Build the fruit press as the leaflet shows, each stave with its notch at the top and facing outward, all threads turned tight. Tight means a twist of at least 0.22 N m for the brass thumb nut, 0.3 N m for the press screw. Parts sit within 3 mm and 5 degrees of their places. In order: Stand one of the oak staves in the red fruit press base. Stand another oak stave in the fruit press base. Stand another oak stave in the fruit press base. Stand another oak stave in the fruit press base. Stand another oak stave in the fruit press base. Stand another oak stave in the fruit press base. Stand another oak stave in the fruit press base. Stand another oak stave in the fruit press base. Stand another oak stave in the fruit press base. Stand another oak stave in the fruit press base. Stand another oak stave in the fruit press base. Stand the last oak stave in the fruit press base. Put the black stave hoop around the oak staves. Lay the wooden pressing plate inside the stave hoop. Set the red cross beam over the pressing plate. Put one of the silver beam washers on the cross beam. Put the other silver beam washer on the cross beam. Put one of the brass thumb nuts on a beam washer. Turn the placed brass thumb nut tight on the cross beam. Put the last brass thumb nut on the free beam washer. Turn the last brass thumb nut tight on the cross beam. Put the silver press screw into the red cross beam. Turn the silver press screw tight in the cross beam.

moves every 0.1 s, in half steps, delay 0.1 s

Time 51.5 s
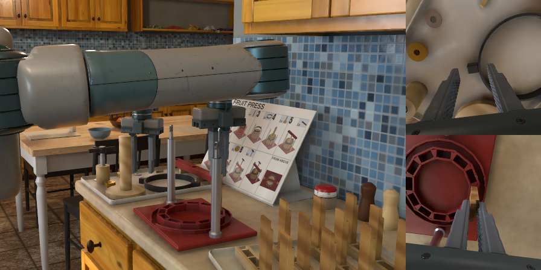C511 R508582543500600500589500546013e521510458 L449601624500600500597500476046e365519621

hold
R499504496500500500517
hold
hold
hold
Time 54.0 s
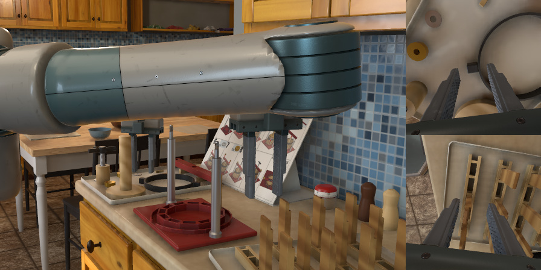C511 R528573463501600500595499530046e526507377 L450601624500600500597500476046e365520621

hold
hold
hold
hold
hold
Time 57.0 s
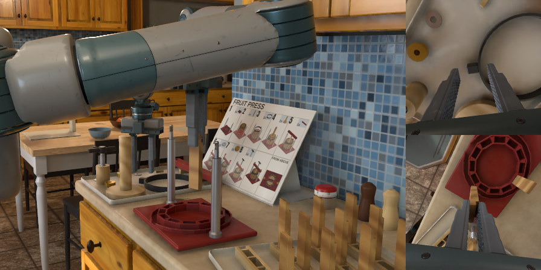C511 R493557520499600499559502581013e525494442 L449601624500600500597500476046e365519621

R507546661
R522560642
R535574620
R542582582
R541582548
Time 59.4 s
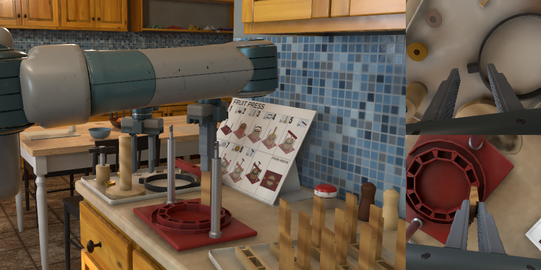C511 R501581550500600501554499584013e518510465 L449601624500600500597500476046e365519621

hold
R499500496
hold
hold
R499500496500500500517
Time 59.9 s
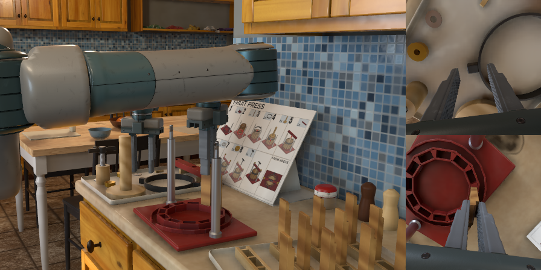C511 R501582550500600501553499584013e518511465 L449601624500600500597500476046e365519621

hold
hold
hold
R500478498500500500516
R500444498
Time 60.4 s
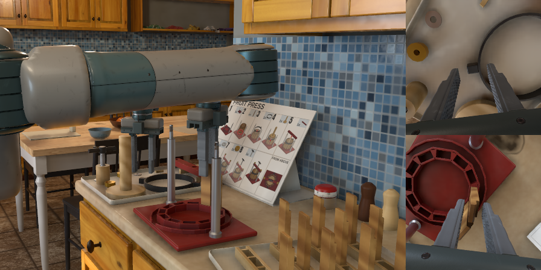C511 R501582550500600501554499584044e518511465 L450601624500600500597500476046e365519621

R504412487500504500500
R513396469500508500500
R532398438500516500500
R550410402500522500500
R563428373500526500500
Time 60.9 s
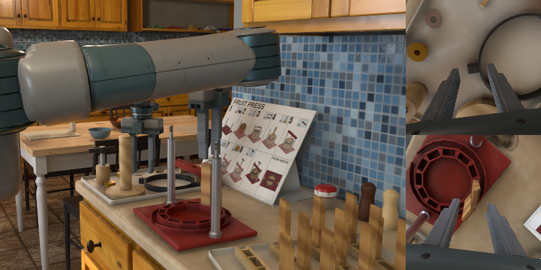C511 R504566545501600501558499582046e520501458 L449601624500600500597500476046e365519621

R570446354498526500500e546468364
R571462344498526500500
R565472337498528500500
R558480332498528500500
R551486327498528502500
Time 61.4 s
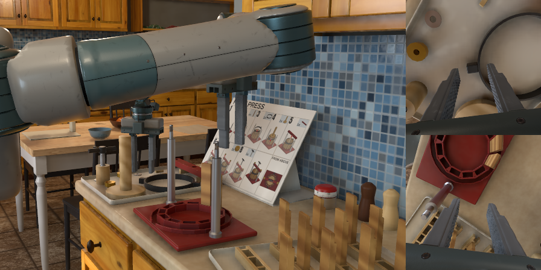C511 R519557514501600501573498568046e529496429 L450601624500600500597500476046e365519621

R543494324498528502500
R535500324498528502500e501510331
R530510322498528500500e491514331
R526518323498528500500e482520335
R527528325498528500500e474532334
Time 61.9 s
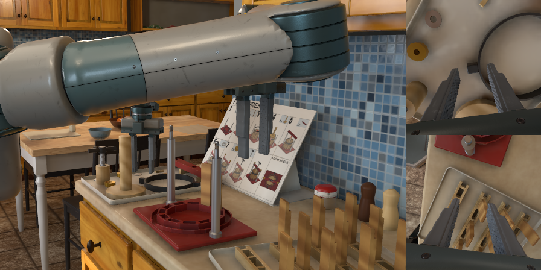C511 R526557484501600501583499555046e529498395 L450601624500600500597500476046e365519621

R527538327498528502500e462534338
R527550329498528502500
R528560335498528502500
R526568354498526500500
R522574381498524500500
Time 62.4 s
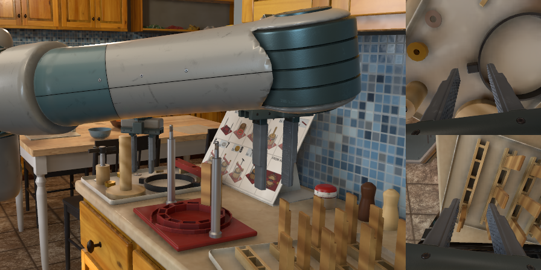C511 R531565451500600501592500539046e520506363 L450601624500600500597500476046e365520621

R514566416498518500500
R508544452
hold
hold
hold
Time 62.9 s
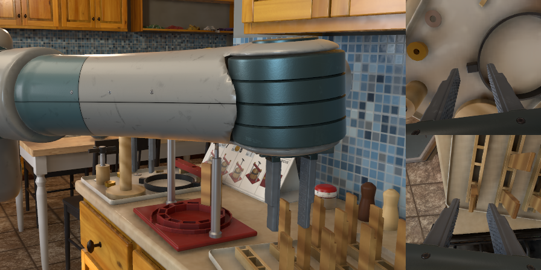C511 R534575438500600500596500530046e515511354 L450601624500600500597500476046e365520621

hold
hold
R498498498
R496498501
hold
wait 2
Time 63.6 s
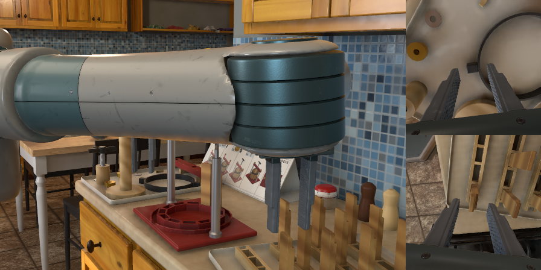C511 R534576438500600500596500529046e515511354 L450601624500600500597500476046e365520621

hold
R498530500
R498558500
R498566500500502500500e505520505
R498550500500502500460e503512504 Le504494499
R498528498500500500460
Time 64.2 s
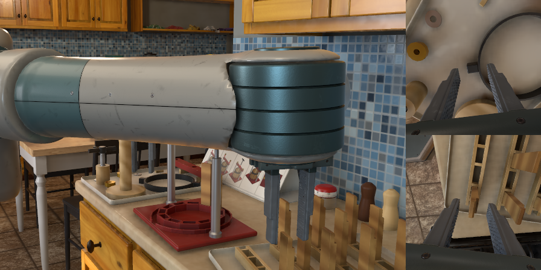C511 R534583438500600500596500529046e516514355 L450601624500600500597500476046e365519621

R498512498502500500460
hold
R498498498
R498474498500500500500
R498442500
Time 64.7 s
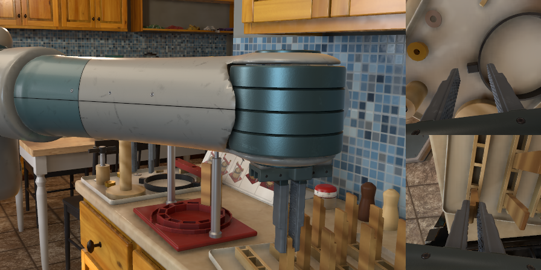C511 R534585438500600500596500529013e516514355 L450601624500600500597500476046e365519621

R493412507
R482396523500498500500
R460400553500488500500
R440412587500476500500e541452584
R421434617498464500500e552450615
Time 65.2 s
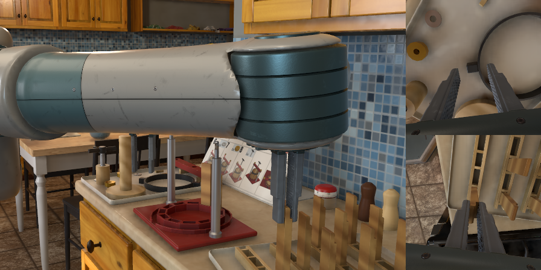C511 R530567445500600501594500533013e519507360 L450601624500600500597500476046e365519621

R410452637498456500500
R403468646500452500500
R402478649500450500500
R400486649502450502500e536474672
R400492651502450502500e527478678
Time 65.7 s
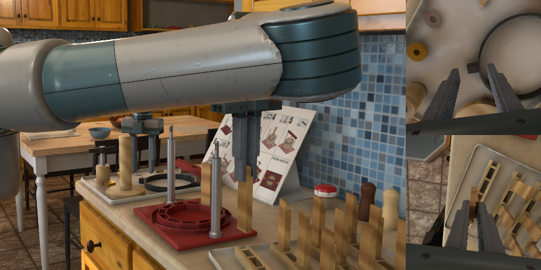C511 R514561470501600499581500558013e529500390 L450601624500600500597500476046e365519621

R402494653502450502500e515482682
R403496655502450500500e504490688
R407498656502450500500e491492686
R411502657502450500500e479498686
R418506660502450502500e466502682
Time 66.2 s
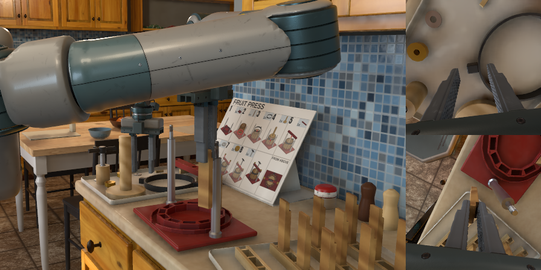C511 R494560503500600499555500584013e529496426 L450601624500600500597500476046e365519621

R427510663502450502500
R443518666502450500500
R464526669502450500500
R496542663502450500500
R526556652502452500500
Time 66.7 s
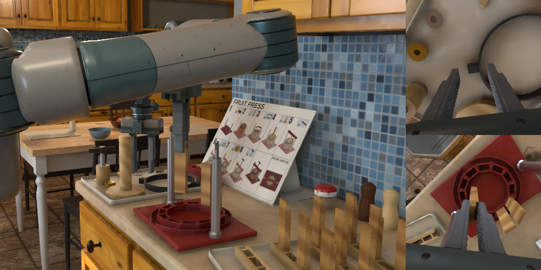C511 R484563533499600499527501596013e519500460 L449601624500600500597500476046e365519621

R545568618504460499500
R551570583504472497500
R540552544504484497500
R525530518
hold
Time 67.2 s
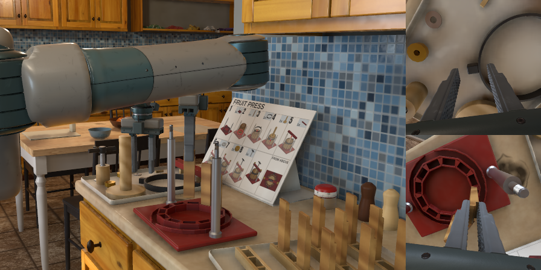C511 R490575553499600499505501600013e514508471 L450601624500600500597500476046e365519621

hold
hold
hold
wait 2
R501498496
R501498496
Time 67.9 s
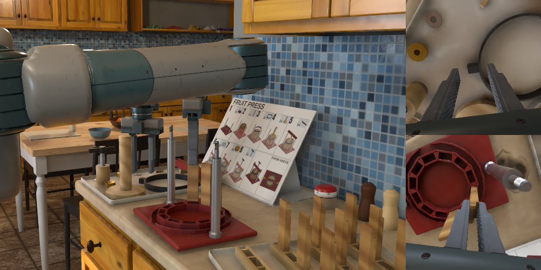C511 R492576553500600500504500600013e514508471 L449601624500600500597500476046e365519621

hold
R501498496
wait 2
R499500496
R499504496
R499510496
R499518496
R497526496
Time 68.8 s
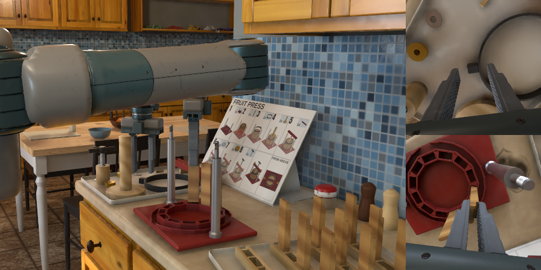C511 R492578553500600500504500600013e514509471 L449601624500600500597500476046e365519621

R497532496
R499526496
hold
hold
R499500496
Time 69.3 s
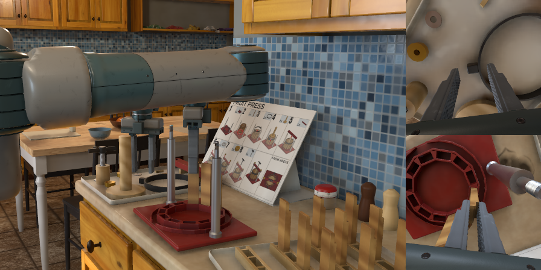C511 R492582553500600500504500600013e514512471 L450601624500600500597500476046e365519621

hold
hold
R499500496500500500517
hold
hold
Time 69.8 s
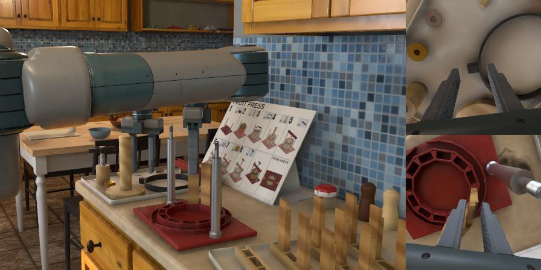C511 R492582553500600500504500600030e514512471 L450601624500600500597500476046e365519621

hold
R499480496
R499446496
R504416489500508500516
R514398473500522500500
R533400446500536500500
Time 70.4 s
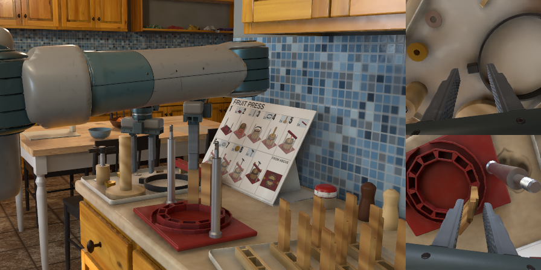C511 R493573552500600500508500600046e515506469 L449601624500600500597500476046e365519621

R554408416500548500500
R572424390500556500500
R584440374500560500500e550462378
R590458365500560500500e548470368
R592472360500562502500
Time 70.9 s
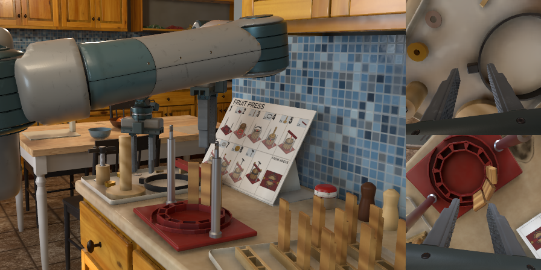C511 R506558533501600501543499591046e524497449 L450601624500600500597500476046e365519621

R594488360498562502500
R594502360498562500500
R594518360498562500500
R594530362498560500500
R593546366500560500500
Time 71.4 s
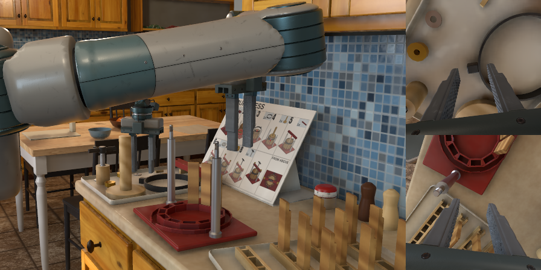C511 R523558509500600500573500568046e530498421 L449601624500600500597500476046e365519621

R592560373500562500500
R580572387500558500500
R564580410498552500500e501542421
R542570438498538500500e500534451
R523546466e500522474
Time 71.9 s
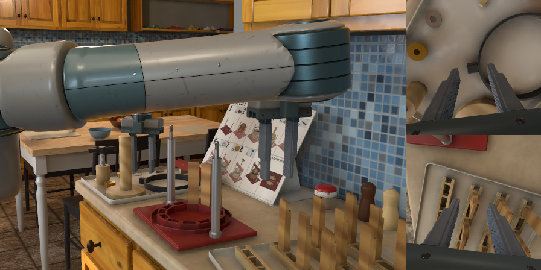C511 R540573486499600500594500533046e531506401 L450601624500600500597500476046e365519621

R509520484500510498500e501512492
Re500504500
hold
hold
hold
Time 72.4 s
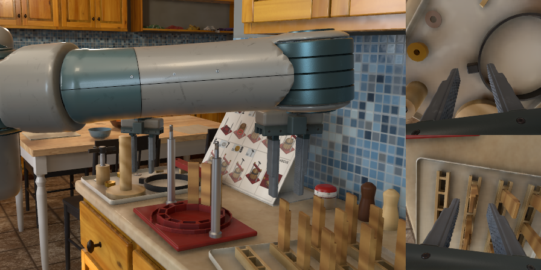C511 R541575484500600500596500529046e531507399 L449601624500600500597500476046e365519621

R500532498
R500560498
R498568498
R498552500500500500460
R500528498500500500460
